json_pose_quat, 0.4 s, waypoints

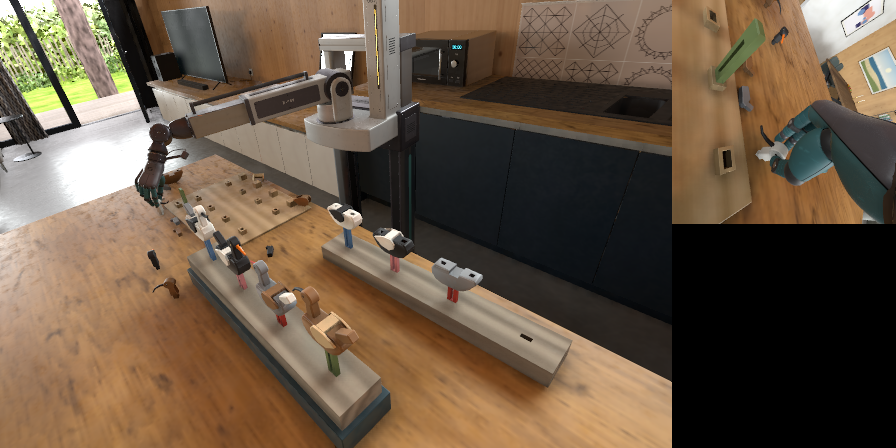R 772 -220 977, 15 -21 -97, 81 59 0, 17, tips 15 31 122, 24 64 123, 6 61 124, -8 31 78, -18 32 70. Base. Camera 1149 1048 1541, -59 -60 -54, -66 74 -11
{"arm": {"position": [0.772, -0.220, 0.977], "rotation": [0.117, 0.449, 0.884, -0.060], "gripper": 0.017, "thumb": [0.015, 0.031, 0.122], "index": [0.024, 0.064, 0.123], "middle": [0.006, 0.061, 0.124], "ring": [-0.008, 0.031, 0.078], "little": [-0.018, 0.032, 0.070]}, "base": [0.000, 0.000, 0.000]}

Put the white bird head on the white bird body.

{"arm": {"gripper": 0.001, "thumb": [0.015, 0.036, 0.121], "index": [0.024, 0.061, 0.123], "middle": [0.006, 0.056, 0.122], "ring": [-0.008, 0.031, 0.077], "little": [-0.018, 0.032, 0.071]}}
